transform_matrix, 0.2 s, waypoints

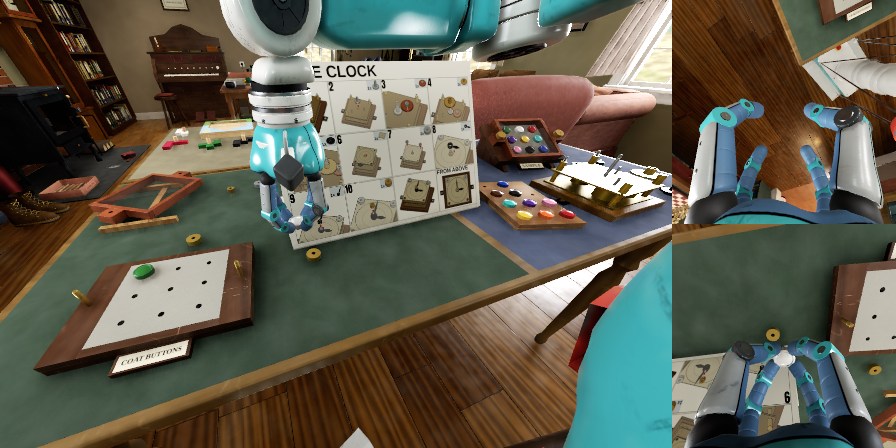R 379 -160 89, 0 0 -100, 94 33 0, 17, tips 0 -14 123, 15 0 122, 0 17 122, -16 0 122. L 375 333 336, 0 0 -100, 0 -100 0, 61, tips 0 37 123, 37 0 123, 0 -37 123, -37 0 123. Base. Head -37 37. Camera 146 -52 271, 64 -48 -60, -60 -80 0
right matrix: -0.333 0.943 -0.002 0.379 0.943 0.333 -0.003 -0.160 -0.002 -0.002 -1.000 0.089; gripper: 0.017; thumb: 0.000 -0.014 0.123; index: 0.015 0.000 0.122; middle: 0.000 0.017 0.122; ring: -0.016 0.000 0.122
left matrix: 1.000 0.000 -0.003 0.375 0.000 -1.000 -0.001 0.333 -0.003 0.001 -1.000 0.336; gripper: 0.061; thumb: 0.000 0.037 0.123; index: 0.037 0.000 0.123; middle: 0.000 -0.037 0.123; ring: -0.037 0.000 0.123
base: 0.000 0.000 0.000
head: -0.644 0.646

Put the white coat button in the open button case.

right matrix: -0.345 0.939 0.003 0.402 0.939 0.345 0.002 -0.112 0.001 0.003 -1.000 0.089; gripper: 0.003; thumb: 0.000 0.002 0.113; index: -0.007 0.000 0.109; middle: 0.000 -0.006 0.109; ring: 0.006 0.000 0.109
left matrix: 1.000 0.000 -0.003 0.375 0.000 -1.000 -0.002 0.333 -0.003 0.002 -1.000 0.335; gripper: 0.062; index: 0.038 0.000 0.123; middle: 0.000 -0.038 0.123; ring: -0.038 0.000 0.123
head: -0.642 0.646
